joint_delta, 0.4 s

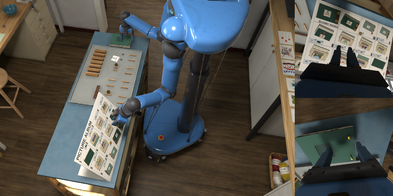R joints 29 1 100 0 -101 -114, 397 -389 44, 0 -1 -100, -100 8 0, 75. L joints 49 -6 133 23 -106 -39, 371 422 210, 50 0 -87, 0 100 0, 22. Torso joints 802. Base. Camera 155 1089 1510, 3 -54 -84, -100 -6 1

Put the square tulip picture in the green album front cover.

R501502523500476499506 B500500500
